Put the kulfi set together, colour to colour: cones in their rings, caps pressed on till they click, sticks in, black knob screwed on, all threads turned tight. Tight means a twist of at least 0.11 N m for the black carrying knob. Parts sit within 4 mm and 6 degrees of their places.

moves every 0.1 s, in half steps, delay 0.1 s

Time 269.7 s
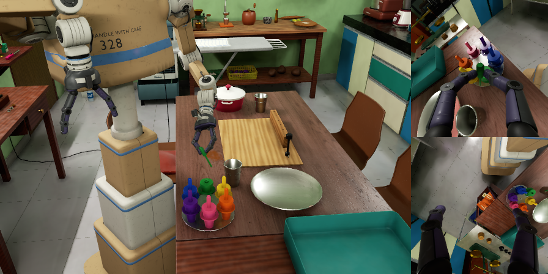C528 R421604471500600500574500567126t500426646i500574647e372525454 L497671541495555416412537530009t500515646i500489646e481614649

L501484468493466533500
L501486473493466533500
L500488474495468532500
L501490466496472527500
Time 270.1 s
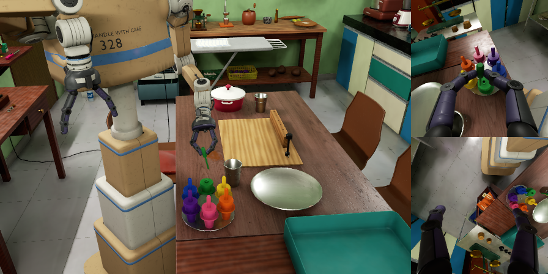C528 R421604471500600500574500567126t500426646i500574647e372525454 L498668534503551414401515506009t500515646i500489646e473617644

L502496458498480518500
L502512463499488510500
L503526475
L501522487
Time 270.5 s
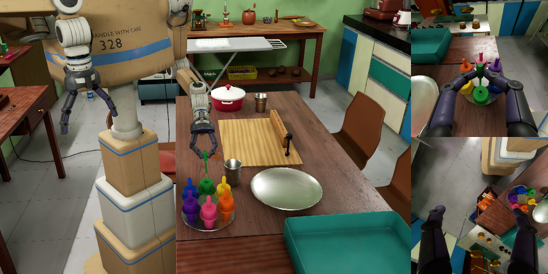C528 R421604471500600500574500567126t500426646i500574647e372525454 L498668526509550414400500490009t500515646i500489646e468620636

hold
hold
hold
hold
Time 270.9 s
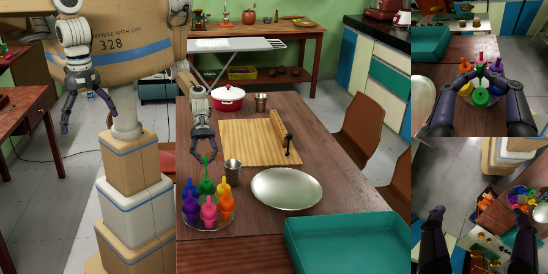C528 R421604471500600500574500567126t500426646i500574647e372525454 L498671524509550414401500490009t500515646i500489646e468620634

hold
hold
hold
L501496504
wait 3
L503504515499500503500
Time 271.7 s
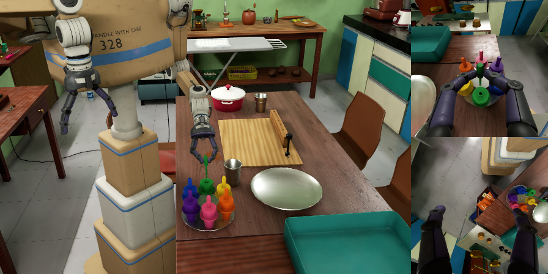C528 R421604471500600500574500567126t500426646i500574647e372525454 L499671524509550414401501490009t500515646i500489646e469620634

L503508527499500506500
L503514527499500506500
L500518519501500504500
L499520510
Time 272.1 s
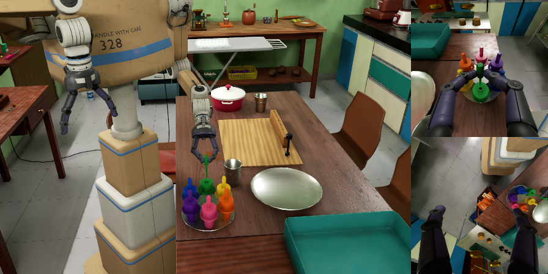C528 R421604471500600500574500567126t500426646i500574647e372525454 L499673528507550414401497490009t500515646i500489646e469620636

L499520503
L498530501
L498540501
L499552503
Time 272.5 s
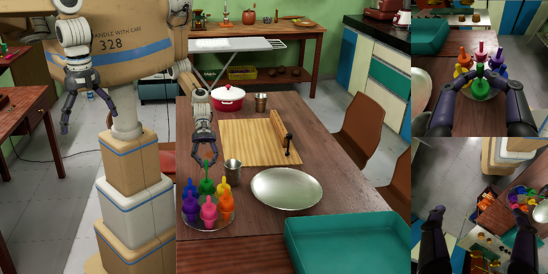C528 R421604471500600500574500567126t500426646i500574647e372525454 L499679529507550414401497490009t500515646i500489646e470620635

L499554503
L501542502
L498526501
L498512501
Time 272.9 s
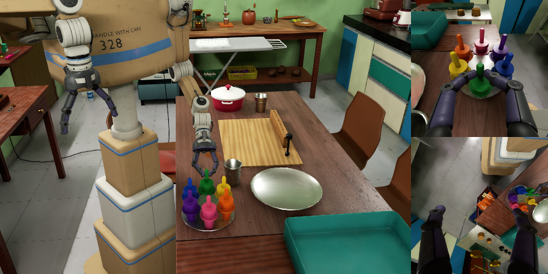C528 R421604471500600500574500567126t500426646i500574647e372525454 L499689529507550414401497490009t500515646i500489646e472621630

hold
L499498503
hold
Lt500496498i500504498
Lt500499500i500502500
Lt500501500i500499500
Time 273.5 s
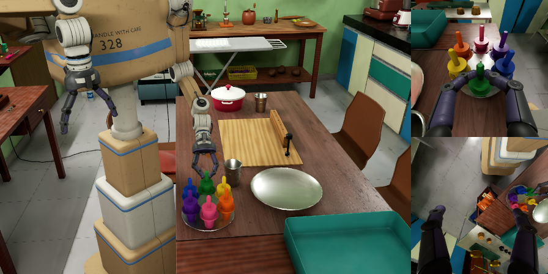C528 R421604471500600500574500567126t500426646i500574647e372525454 L499690529507550414401497490009t500515646i500489646e473621629

Lt500504500i500497500
Lt500505500i500495500
Li500496500
Lt500501500i500496500
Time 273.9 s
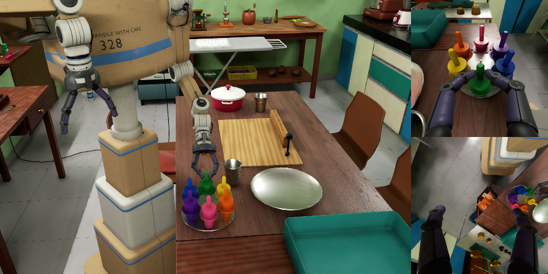C528 R421604471500600500574500567126t500426646i500574647e372525454 L499690529507551414401497490015t500518646i500486646e473621629

Li500497500
hold
hold
L499480503
L502460503t500506500i500494500
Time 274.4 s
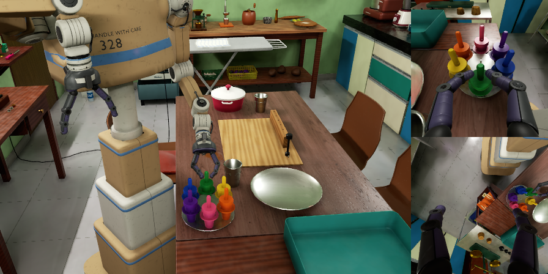C528 R421604471500600500574500567126t500426646i500574647e372525454 L499690529507551414401497490021t500519646i500482647e473621629

L513438508t500510500i500490500
L529426515500498500500t500509500
L550440522500484500500
L565466527501470502500
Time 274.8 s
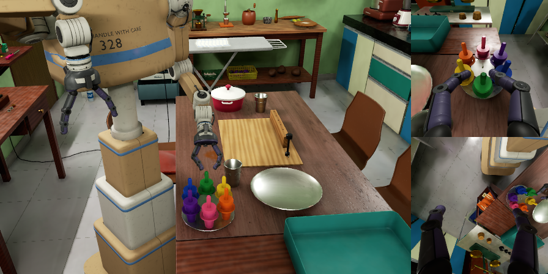C528 R420604471500600500574500567126t500426646i500574647e372525454 L502679530508551414401497489036t500527646i500474647e472620635

L580484534502462503500
L592492543504460502500
L597496547503462501500
L598498551503462501500
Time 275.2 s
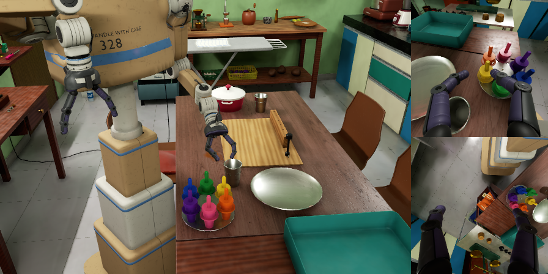C528 R421604471500600500574500567126t500426646i500574647e372525454 L518675537527553419406495466040t500529646i500472647e468619637

L598498555504462502500
L594496560504462502500
L592496564504462502500
L589496566504462502500
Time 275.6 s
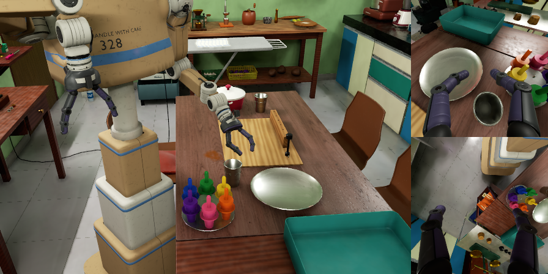C528 R421604471500600500574500567126t500426646i500574647e372525454 L539675548546555430418495443040t500529646i500472647e469620636

L588498569503462501500e513504494
L586498573504462499500
L581496576506464501500
L578496580504462502500
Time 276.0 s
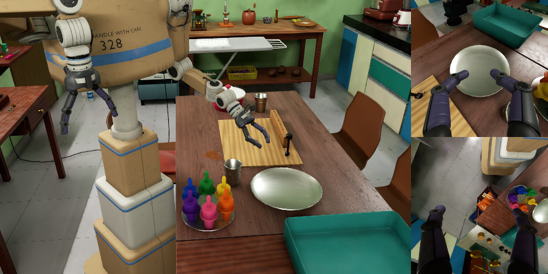C528 R421604471500600500574500567126t500426646i500574647e372525454 L558675562562557446436496423040t500529646i500472647e471620635

L575496582504464502500
L572496582504464502500
L568498587504464502500
L564498587504464502500e527500490
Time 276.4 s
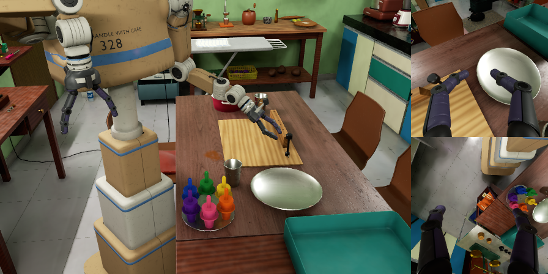C528 R421604471500600500574500567126t500426646i500574647e372525454 L574674580572560464458497409040t500529646i500472647e475621633

L552500576506464501500e525502484
L544500564506464501500e524502475
L536510555503474501500
L533520550502486499500
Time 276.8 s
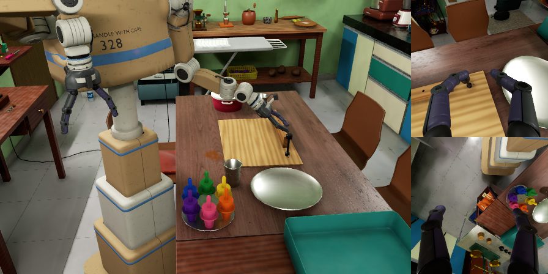C528 R421604471500600500574500567126t500426646i500574647e372525454 L586675596578561485482499402040t500529646i500472647e480621630

L523528535500494500500
L511530521
L504518509
hold
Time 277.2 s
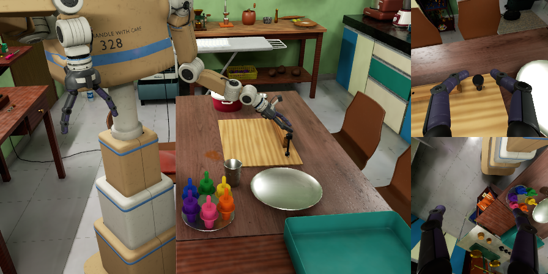C528 R421604471500600500574500567126t500426646i500574647e372525454 L591680604578562491489499401040t500529646i500472647e485621629

L497498499
hold
hold
hold
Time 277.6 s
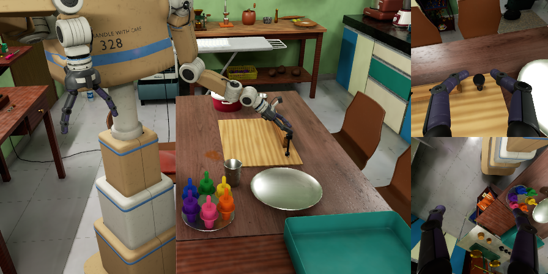C528 R421604471500600500574500567126t500426646i500574647e372525454 L591681604578562491489499401040t500529646i500472647e485621629

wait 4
L497508502
L498522504
L498532504
L498534504
L497530502
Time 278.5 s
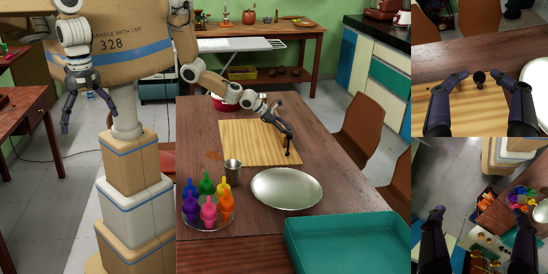C528 R421604471500600500574500567126t500426646i500574647e372525454 L591686604578562491489499401040t500529646i500472647e486620628

L498522501t500495500i500505500
L498512501
L498506501t500495500i500505500
Lt500495500i500505500
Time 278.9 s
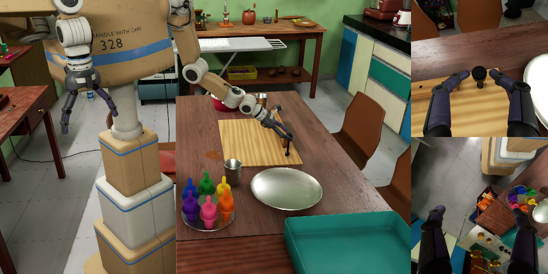C528 R421604471500600500574500567126t500426646i500574647e372525454 L591691605578562491489499401034t500525646i500475647e489620626

Lt500495500i500505500
Lt500495500i500505500
Lt500499499i500502499
Lt500494498i500509497
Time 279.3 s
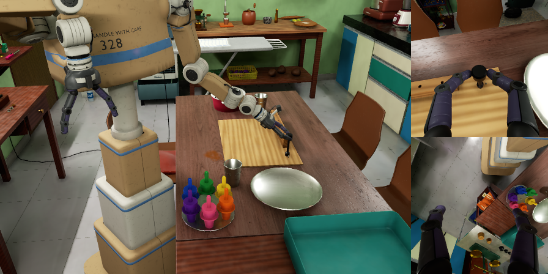C528 R421604471500600500574500567126t500426646i500574647e372525454 L591692605578562491489499401026t500521646i500478647e489620625

Lt500490496i500516494
Lt500486495i500520492
Lt500487495i500519493
Li500519493
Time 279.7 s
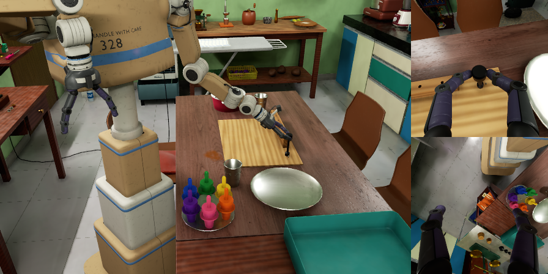C528 R421604471500600500574500567126t500426646i500574647e372525454 L591692605578562491489499401024t500520646i500480646e489620625

hold
L498494501
L496482498
L490466492
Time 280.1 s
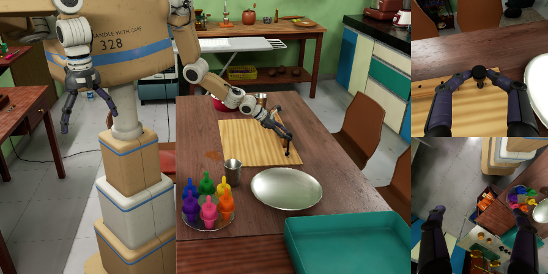C528 R421604471500600500574500567126t500426646i500574647e372525454 L591691605578562491489499401023t500520646i500480646e489620626

L476452475500502500500
L466446455500508500500e461504509
L457452445500520500500e465502520
L456464443502532499500e475498531
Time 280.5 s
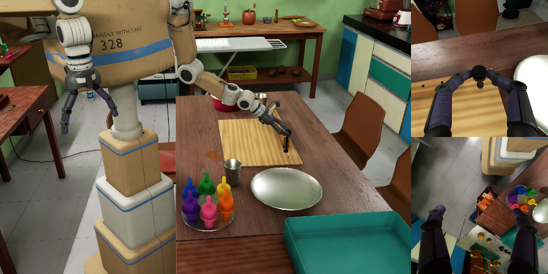C528 R421604471500600500574500567126t500426646i500574647e372525454 L587683599578562489486499401023t500520645i500480646e482621627

L450470435499536498500e477498527
L444468424499534498500e478498517
L437466417500534500500
L435468418500534500500
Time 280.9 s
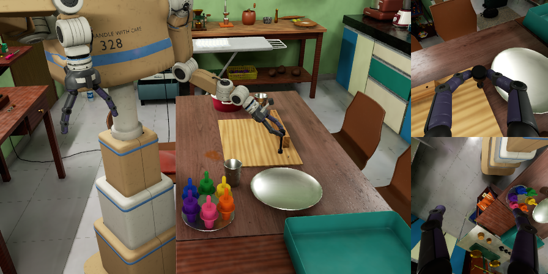C528 R421604471500600500574500567126t500426646i500574647e372525454 L577677585574562472464500407023t500520645i500480646e476621632

L432468420498534501500
L432466420497532499500
L429468424500532500500
L429468424500534500500
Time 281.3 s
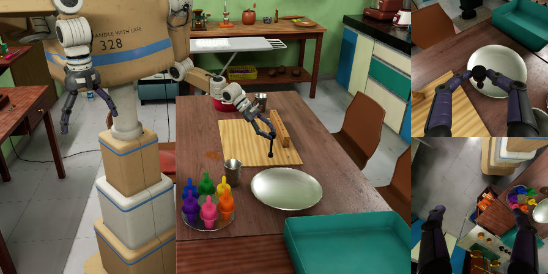C528 R421604471500600500574500567126t500426646i500574647e372525454 L563670567565562456444500417023t500520645i500480646e472620634

L427468424498534501500e501498504
L425468425498534501500e503500501
L424466428500534500500e504502495
L424466428499534498500e505504490
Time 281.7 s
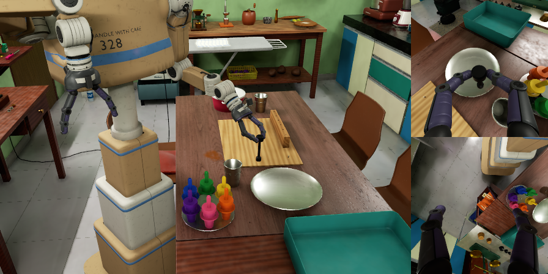C528 R421604471500600500574500567126t500426646i500574647e372525454 L548664551553562442426500433023t500520645i500480646e470620634

L423466429497534499500e508504487
L422468431498532501500e511504483
L420466433498534501500e512504478
L419466434500534500500e513504472
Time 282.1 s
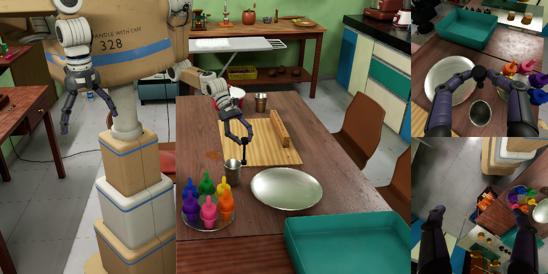C528 R421604471500600500574500567126t500426646i500574647e372525454 L532658535538562431412500452023t500520645i500480646e471621632

L417466435500534500500
L418468436500534500500
L416472438498534501500
L419482441499534503500
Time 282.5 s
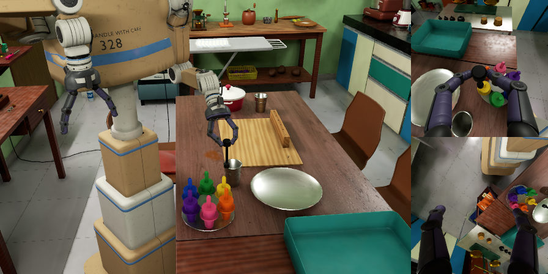C528 R421604471500600500574500567126t500426646i500574647e372525454 L514651521521562424403500474023t500520645i500480646e473622626

L433504453499528503500
L453528468500518500500
L474550486500510500500
L492562498
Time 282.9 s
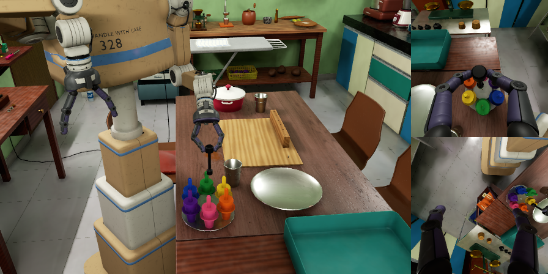C528 R421604471500600500574500567126t500426646i500574647e372525454 L500652511506562422400500493023t500520645i500480646e474622619

L499566503
L501568504
L501558504
L501542504
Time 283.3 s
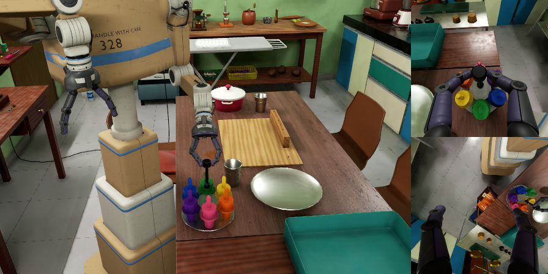C528 R421604471500600500574500567126t500426646i500574647e372525454 L499666510504562422400500494023t500520645i500480646e474622619

L499522503
hold
hold
hold
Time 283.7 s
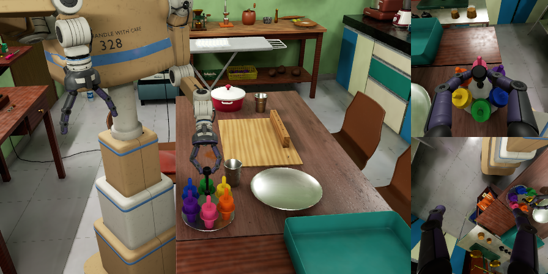C528 R421604471500600500574500567126t500426646i500574647e372525454 L499672510504562422400500494023t500520645i500480646e474622618

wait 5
L502496503
hold
hold
L499498503
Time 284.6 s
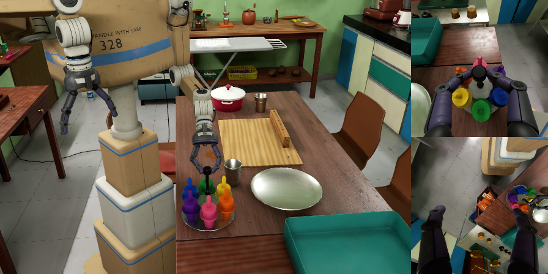C528 R421604471500600500574500567126t500426646i500574647e372525454 L500672510504562422400500494023t500520645i500480646e474622618

hold
L499500503
L500508500
L501518497
L501522497
L499522498
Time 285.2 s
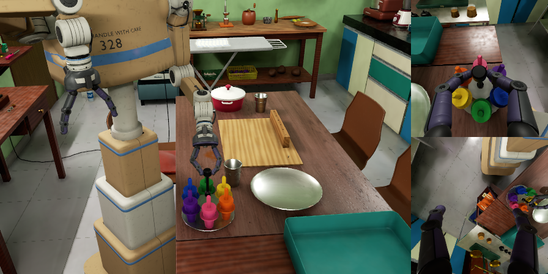C528 R421604471500600500574500567126t500426646i500574647e372525454 L500674510504562422400500494023t500520645i500480646e474622617

L498518501
L499514503
L499508503
hold
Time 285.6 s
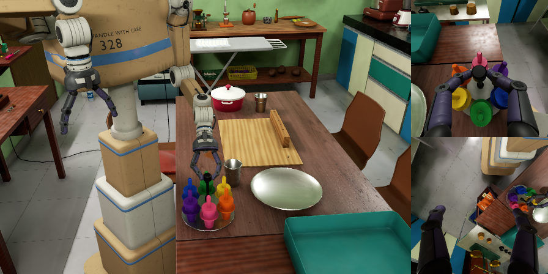C528 R421604471500600500574500567126t500426646i500574647e372525454 L500679509504562422400500494023t500520645i500480646e475622616

hold
Lt500491497i500515495
Lt500497499i500505499
Lt500501500i500499500
Lt500503500i500497500
Lt500504500i500496500
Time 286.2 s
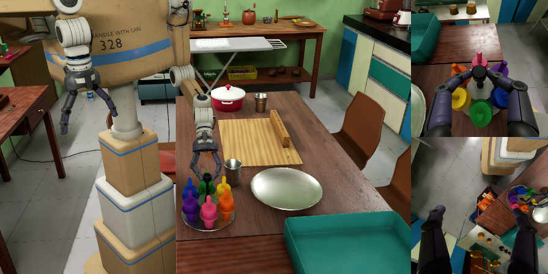C528 R421604471500600500574500567126t500426646i500574647e372525454 L499679509504562422400500494026t500521646i500479646e475622616

hold
hold
Lt500502500
Li500499500
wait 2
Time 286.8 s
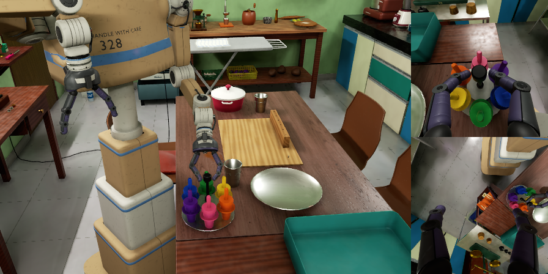C528 R420604471500600500574500567126t500426646i500574647e372525454 L499679509504562422400500494034t500526646i500475646e475622616

L499480503
L499462503
L501454504
L501458504
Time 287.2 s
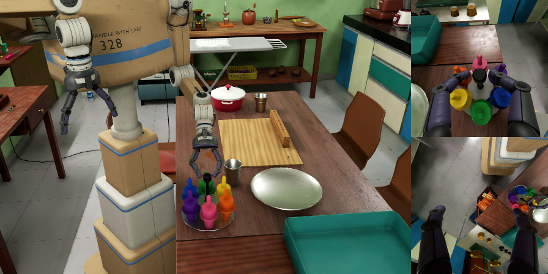C528 R421604471500600500574500567126t500426646i500574647e372525454 L500675509504562422400500494034t500526646i500475646e474622616

L501470502
hold
hold
hold
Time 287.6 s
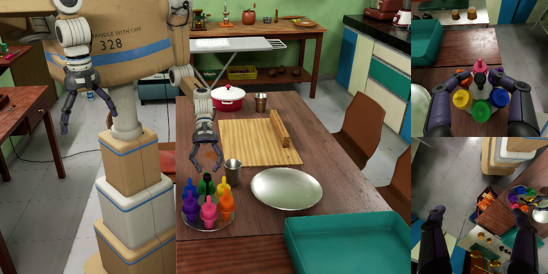C528 R421604471500600500574500567126t500426646i500574647e372525454 L500670509504562422400500494035t500526646i500475646e474622617

hold
L501498504 B500500499
L503498508500498500500e508500505 B500500497
L504498509 B500500494
L508498512500496500500 B500500492
L510498515498496501500 B500500490
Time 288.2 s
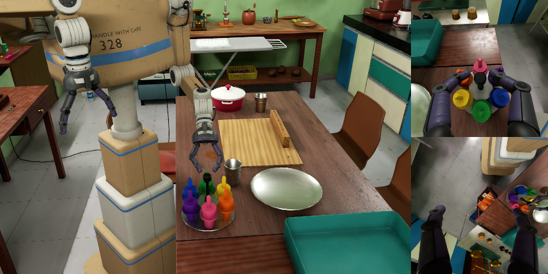C528 R420604471500600500575500566126t500426646i500574647e371525454 L500670509504562422400500494035t500526646i500475646e475622618

L511498517498494501500 B500500488
L512498518499494498500 B500500486
L513496520499494498500 B500500484
L515496523500492500500 B500500482
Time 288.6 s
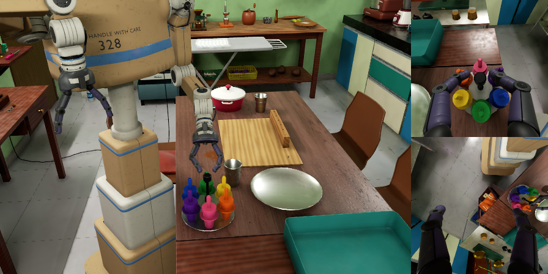C528 R416604471500600500577500564126t500426646i500574647e367525456 L500670510505562422400500494035t500526646i500475646e476622618

L516498525500492500500 B500500480
L517498527500492500500 B500500479
L519498528500490500500 B500500478
L520498530500490500500 B500500477
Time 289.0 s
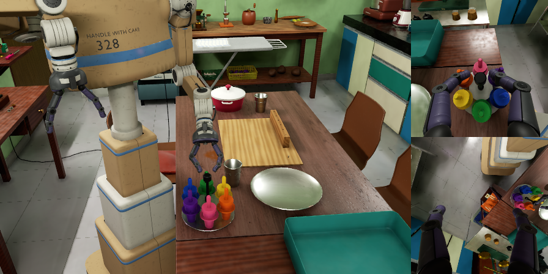C528 R411604471500600500580500559126t500426646i500574647e361525459 L500670510504562422400500494035t500526646i500475646e477622619

L520498530500490500500 B500500476
L520498530500490500500 B500500475
L522498531500490500500 B500500475
L522498531500490500500 B500500475
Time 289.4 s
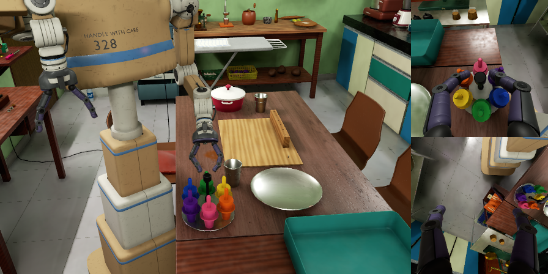C528 R404604472500600500584500554126t500426646i500574647e353525463 L500670510504562422400499494035t500526646i500475646e479621620

L520498530500490500500 B500500475
L521498532500490500500 B500500475
L521498532499490498500 B500500476
L521498529499490498500 B500500477
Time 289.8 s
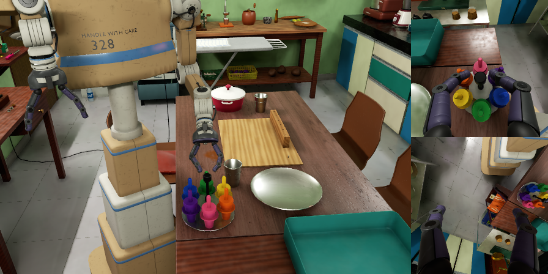C528 R396604473500600500588500547126t500426646i500574647e345525468 L500670510504562422400499494035t500526646i500475646e481620620

L520498527500490500500 B500500477
L519498526500490500500 B500500478
L516498525500492500500 B500500480
L515498523500492500500 B500500481
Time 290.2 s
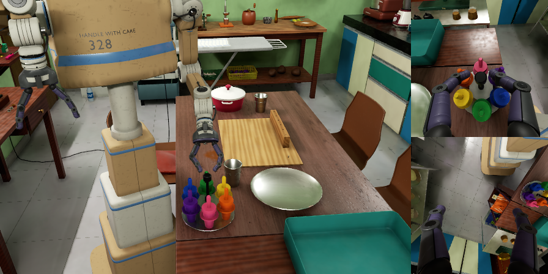C528 R390604475500600500591500542126t500426646i500574647e339525473 L500670510505562422400500494035t500526646i500475646e482619620

L514498522500494500500 B500500483
L512498518500494500500 B500500485
L511498517500494500500 B500500487
L510498515 B500500489
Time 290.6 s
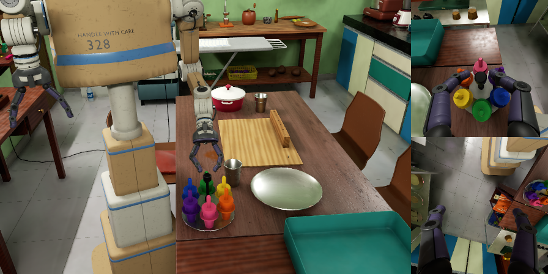C528 R385604477500600500593500537126t500426646i500574647e334525477 L500670510505562422400500494035t500526646i500475646e484618620

L508498512500496500500 B500500491
L507498510 B500500493
B500500496
hold
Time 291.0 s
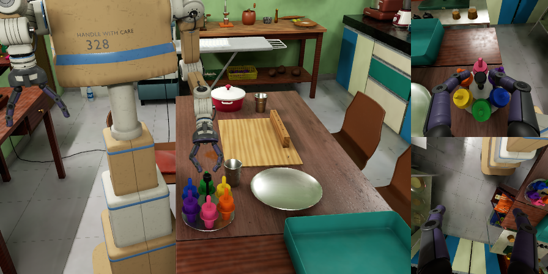C528 R382604478500600500594500534126t500426646i500574647e331525480 L500670510505562422400500494035t500526646i500475646e484617620

hold
L500498500507494503500t500501500i500499500
L500496500516488506500
L499496498523482509500
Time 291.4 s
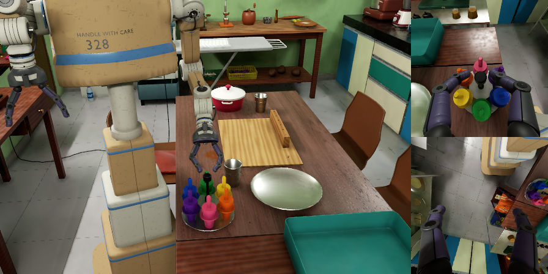C528 R382604478500600500594500534126t500426646i500574647e331525480 L500670510505563423400499493035t500526646i500475646e484617620

L499496498527480511500
L499496498529478512500
L501496497529478512500
L498498497529478512500
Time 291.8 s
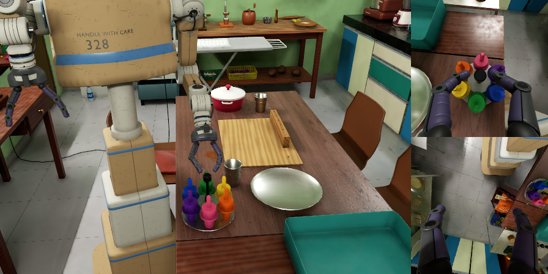C528 R382604478500600500594500534126t500426646i500574647e331525480 L500670509509576436402494479036t500527646i500474646e479619613

L499498498529478512500
L499496498529478512500
L501498497529478512500
L503498498529478512500
